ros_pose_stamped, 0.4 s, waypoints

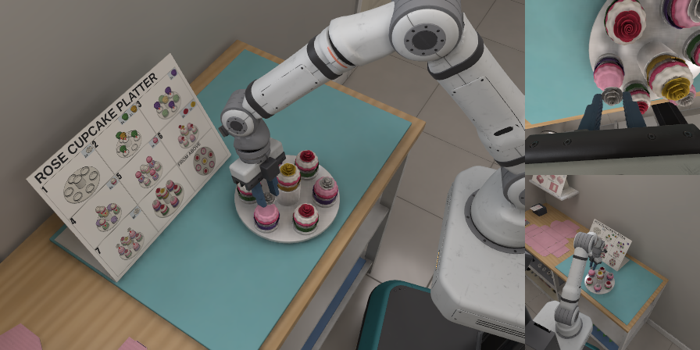R 543 101 129, -24 9 -97, -41 -91 1, 29. Camera 325 736 1096, 20 -56 -80, -95 -32 -1
pose: {position: {x: 0.5429, y: 0.1011, z: 0.1295}, orientation: {x: -0.970, y: 0.206, z: 0.130, w: 0.021}}
gripper: {position: 0.0288}

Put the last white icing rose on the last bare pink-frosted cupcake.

pose: {position: {x: 0.5423, y: 0.1034, z: 0.1233}, orientation: {x: -0.970, y: 0.206, z: 0.128, w: 0.023}}
gripper: {position: 0.0253}
